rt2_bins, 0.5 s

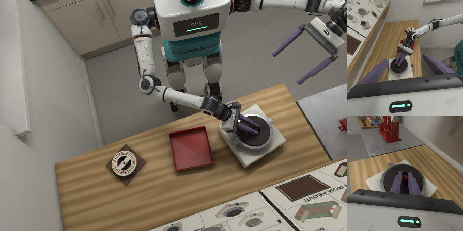R 616 167 129, 36 74 -57, 90 -44 0, 21. L 488 266 407, 26 -74 -61, -95 -32 -2, 128. Base. Camera 899 -142 1181, -37 -3 -93, 17 98 -10

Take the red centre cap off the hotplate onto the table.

0 129 127 135 128 128 127 254 128 128 128 128 128 128 0 128 128 128
